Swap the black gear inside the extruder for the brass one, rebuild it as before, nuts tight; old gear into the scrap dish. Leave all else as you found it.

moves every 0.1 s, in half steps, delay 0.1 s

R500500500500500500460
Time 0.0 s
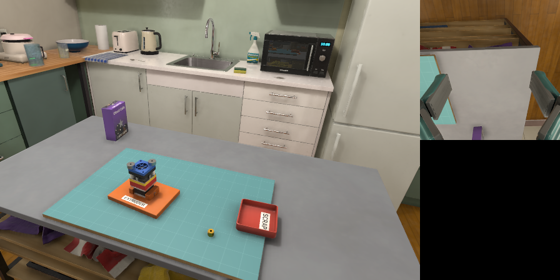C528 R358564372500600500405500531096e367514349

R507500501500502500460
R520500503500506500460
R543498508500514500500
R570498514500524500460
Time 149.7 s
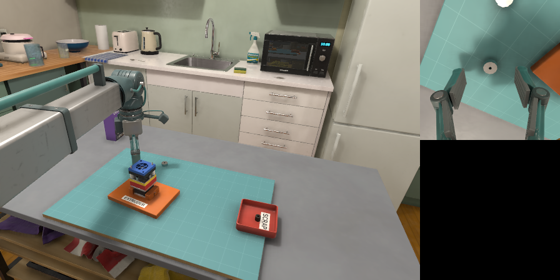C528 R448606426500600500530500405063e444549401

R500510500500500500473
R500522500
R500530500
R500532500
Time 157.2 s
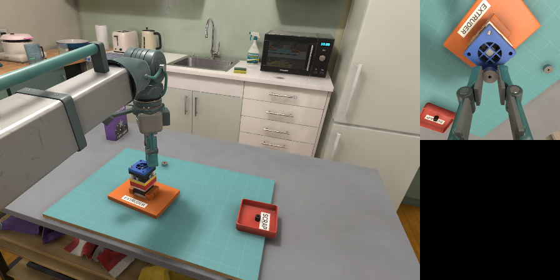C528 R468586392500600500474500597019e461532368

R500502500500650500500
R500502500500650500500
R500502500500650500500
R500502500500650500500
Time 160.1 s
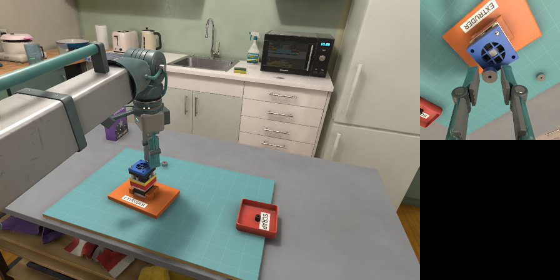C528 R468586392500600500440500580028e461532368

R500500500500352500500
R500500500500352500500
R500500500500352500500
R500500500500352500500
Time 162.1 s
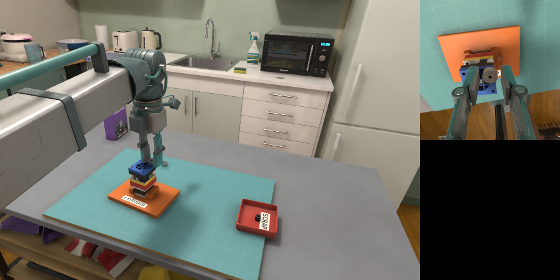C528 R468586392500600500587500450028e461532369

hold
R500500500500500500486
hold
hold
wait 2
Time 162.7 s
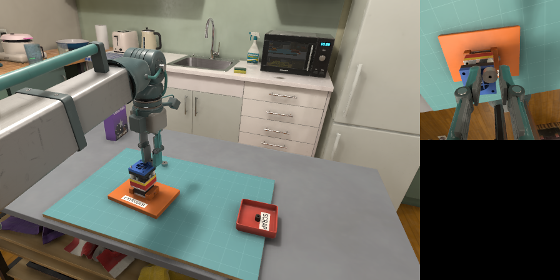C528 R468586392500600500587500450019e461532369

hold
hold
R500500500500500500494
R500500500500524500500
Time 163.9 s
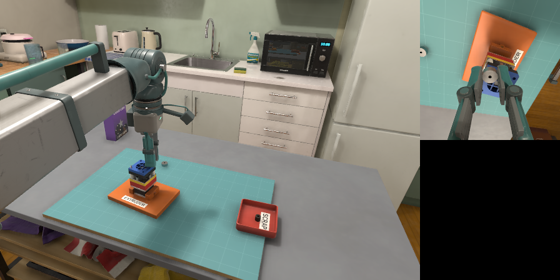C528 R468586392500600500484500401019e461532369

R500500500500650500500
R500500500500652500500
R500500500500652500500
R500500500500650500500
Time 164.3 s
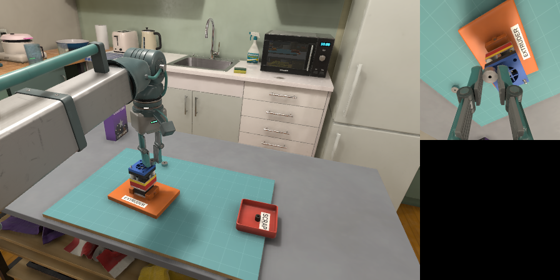C528 R468586392500600500416500446019e461532369

R500500500500650500500
R500500500500650500500
R500500500500650500500
R500500500500652500500
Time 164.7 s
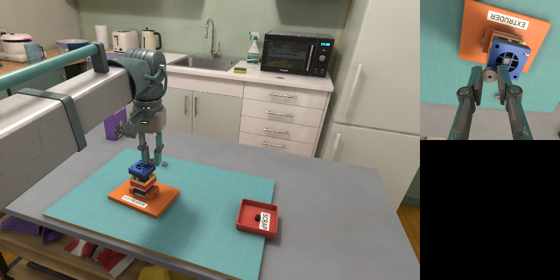C528 R468586392500600500407500536019e461532368

R500500500500652500500
R500500500500650500500
R500500500500650500500
R500500500500650500500
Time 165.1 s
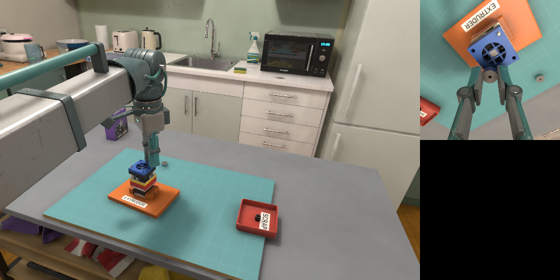C528 R468586392500600500464500593019e461532368

R500500500500650500500
R500500500500652500500
R500500500500652500500
R500500500500650500500
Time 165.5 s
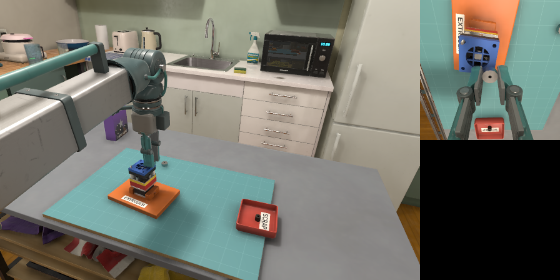C528 R468586392500600500546500589019e461532369

R500500500500650500500
R500500500500650500500
R500500500500650500500
R500500500500626500500
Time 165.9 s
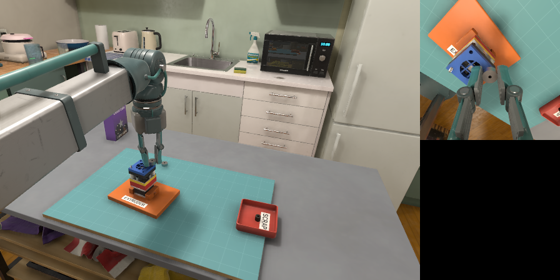C528 R468586392500600500597500526019e461532369

R500500500500582500500
hold
hold
hold
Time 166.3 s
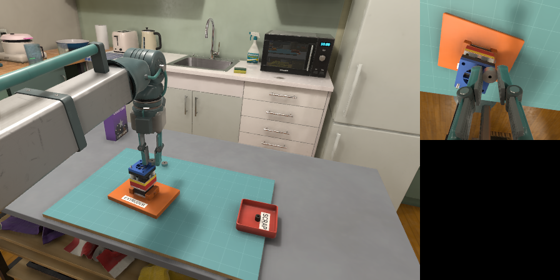C528 R468586392500600500600500491019e461532369

hold
hold
R500500500500490500510
R500500500500474500509
R500500500500438500500
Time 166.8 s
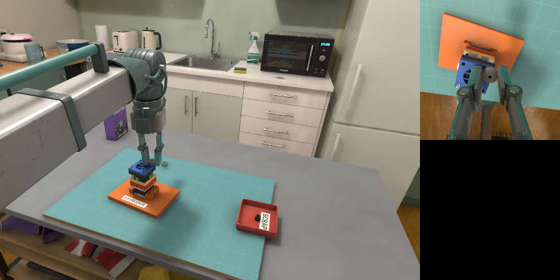C528 R468586392500600500600500493019e461532369

R500500500500400500500
R500500500500372500500
R500500500500358500500
R500500500500354500500
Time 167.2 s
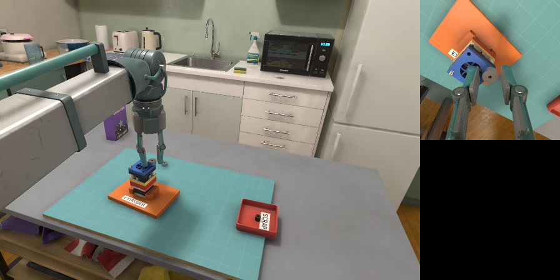C528 R468586392500600500584500554028e461532369

R500500500500352500500
R500500500500352500500
R500500500500352500500
R500500500500352500500
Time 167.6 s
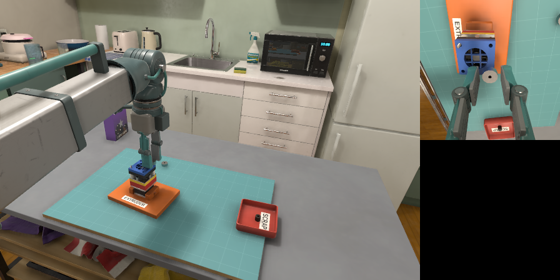C528 R468586392500600500518500598028e461532369

R500500500500352500500
R500500500500352500500
R500500500500352500500
R500500500500352500500
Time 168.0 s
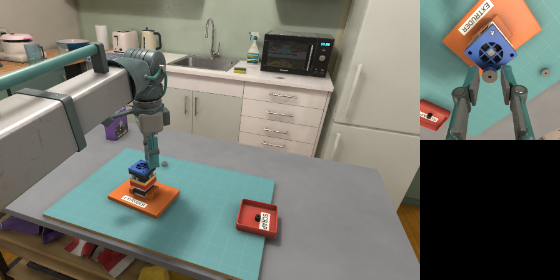C528 R468586392500600500440500580028e461532368

R500500500500352500500
R500500500500352500500
R500500500500352500500
R500500500500352500500
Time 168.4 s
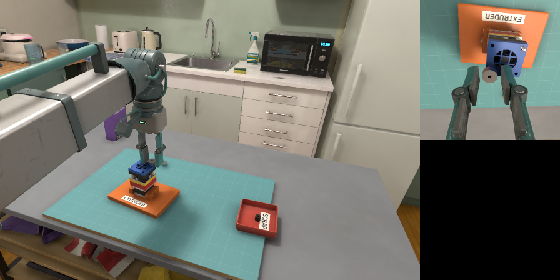C528 R468586392500600500402500520028e461532368

R500500500500352500500
R500500500500352500500
R500500500500352500500
R500500500500350500500
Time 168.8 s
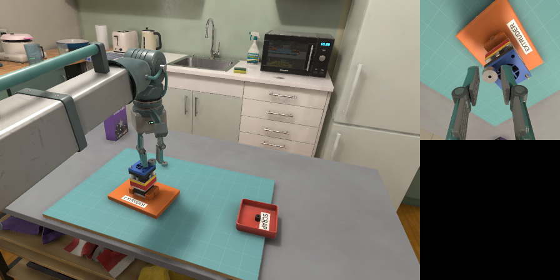C528 R468586392500600500419500442028e461532369

R500500500501350499500
R500500500501352499500
R500500500500352500500
R500500500500352500500
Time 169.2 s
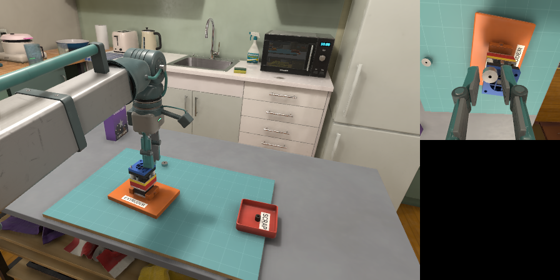C528 R468586392500600500498500400028e461532368

R500500500500352500500
R500500500500352500500
R500500500500360500500
R500500500500398500500
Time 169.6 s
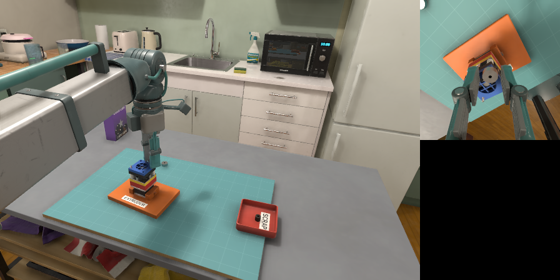C528 R468586392500600500564500424028e461532369

R500500500500442500500
hold
hold
hold
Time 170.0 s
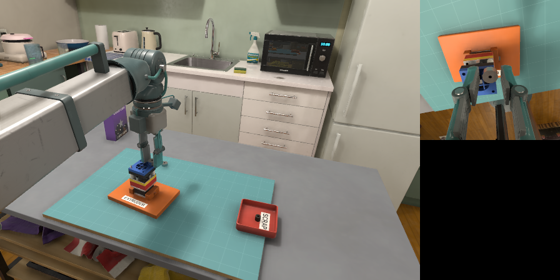C528 R468586392500600500587500450028e461532369

hold
hold
R500500500500500500486
hold
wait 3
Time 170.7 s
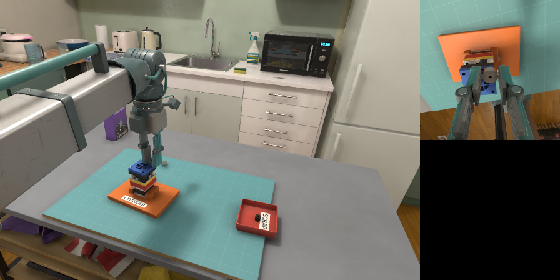C528 R468586392500600500587500450019e461532369

hold
hold
R500500500500500500495
R500500500500524500500
R500500500500568500500
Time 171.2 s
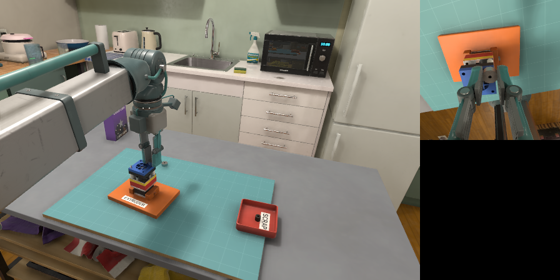C528 R468586392500600500587500450018e461532369

R500500500500610500500
R500500500500636500500
R500500500500646500500
R500500500500648500500
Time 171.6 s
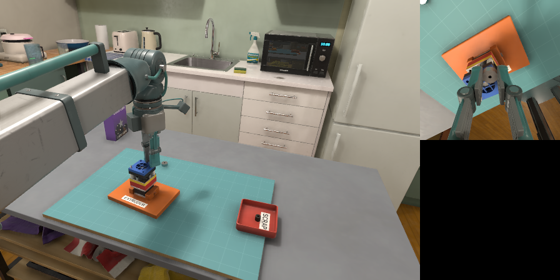C528 R468586392500600500545500411018e461532369

R500500500500650500500
R500500500500650500500
R500500500500650500500
R500500500500650500500
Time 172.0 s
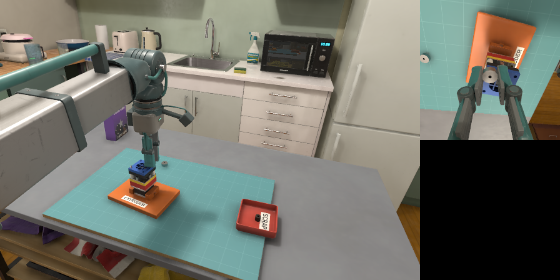C528 R468587392500600500464500407018e461532369

R500500500500650500500
R500500500500652500500
R500500500500652500500
R500500500500652500500
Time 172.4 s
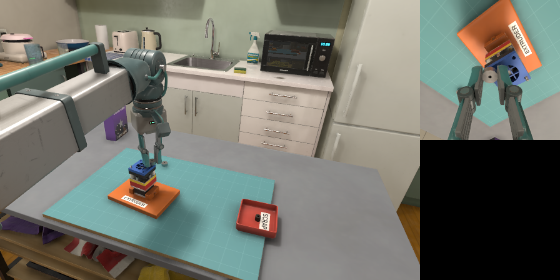C528 R468587392500600500411500455018e461532368

R500500500500650500500
R500500500500650500500
R500500500500650500500
R500500500500650500500
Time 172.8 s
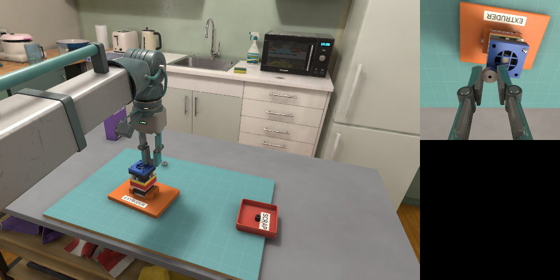C528 R468587392500600500407500536018e461532368

R500500500500650500500
R500500500500650500500
R500500500500652500500
R500500500500652500500
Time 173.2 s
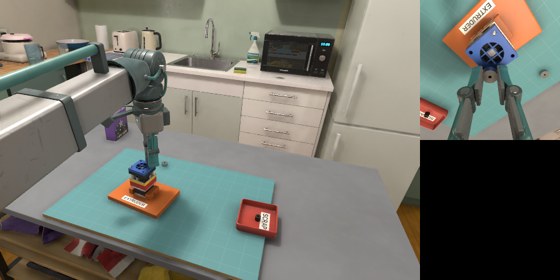C528 R468587392500600500474500597018e461532368

R500500500500650500500
R500500500500650500500
R500500500500650500500
R500500500500652500500
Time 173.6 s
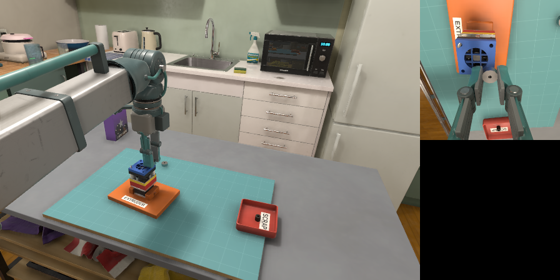C528 R468587392500600500545500589018e461532369

R500500500500650500500
R500500500500650500500
R500500500500626500500
R500500500500582500500
